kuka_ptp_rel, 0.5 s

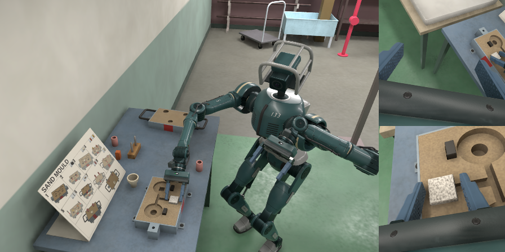R joints 87 10 -101 53 -80 24 -6, 707 43 65, 57 58 -58, 71 -70 -1, 54. L joints 135 73 -100 125 -107 81 59, 470 316 325, 81 10 -57, 12 -99 0, 110. Torso joints 334. Base. Camera 1174 831 1067, -47 -68 -56, -82 57 1

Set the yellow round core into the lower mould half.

R: PTP_REL {A1 3.10, A2 2.18, A3 -1.25, A4 4.02, A5 -1.27, A6 0.64, A7 4.15}
R: GRIP(53.7)
L: PTP_REL {A1 -1.63, A2 -0.98, A3 0.40, A4 1.84, A5 0.11, A6 -2.50, A7 0.55}
